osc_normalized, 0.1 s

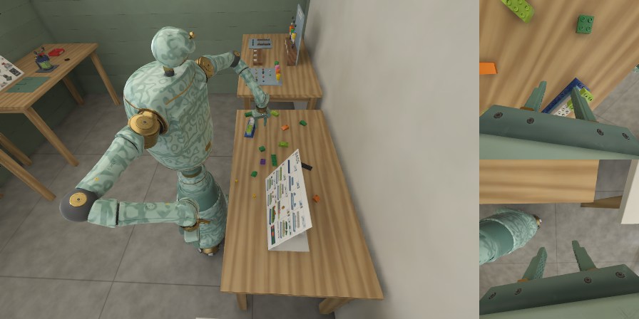R 282 -432 223, 0 -1 -100, 48 -88 1, 50. L 307 449 105, 0 -1 -100, -83 -56 0, 49. Base. Camera 585 -711 1087, -24 62 -74, 95 32 -3

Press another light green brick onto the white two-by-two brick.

[0.000, 0.000, 0.000, 0.000, 0.000, 0.000, 0.09, 0.166, -0.025, -0.018, -0.004, 0.002, 0.227, 0.12, 0.000, 0.000, 0.000]
